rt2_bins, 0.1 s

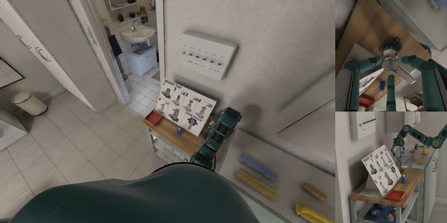R 567 -121 1034, -1 0 -100, -100 6 1, 54, tips 0 -35 152, 31 18 152, -31 18 152. Base. Camera 99 28 1712, 55 23 -80, 39 -92 0

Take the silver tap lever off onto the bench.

0 128 128 124 128 128 128 162 128 128 128 128 128 128 128 128 128 128 128 128
